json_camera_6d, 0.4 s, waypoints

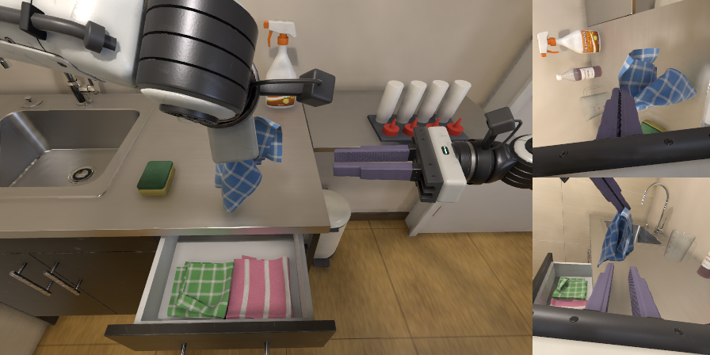R 133 -27 437, -94 -2 33, 24 -73 64, 25. L -40 -96 404, 0 -10 99, 14 99 10, 2. Base. Head 0 46. Camera 1371, 0 -70 -72
{"right": {"position": [0.133, -0.027, 0.437], "rotation": [-0.229, -0.681, -0.695, 0.237, -0.732, 0.639], "gripper": 0.025}, "left": {"position": [-0.040, -0.096, 0.404], "rotation": [0.990, -0.139, -0.012, 0.140, 0.985, 0.099], "gripper": 0.002}, "base": [0.000, 0.000, 0.000], "head": [0.001, 0.801]}

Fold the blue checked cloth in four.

{"right": {"position": [0.096, -0.032, 0.447], "rotation": [-0.161, -0.702, -0.694, 0.270, -0.708, 0.653], "gripper": 0.025}, "left": {"position": [-0.040, -0.096, 0.405], "rotation": [0.990, -0.138, -0.012, 0.139, 0.985, 0.100], "gripper": 0.000}, "base": [0.000, 0.000, 0.000], "head": [0.001, 0.799]}
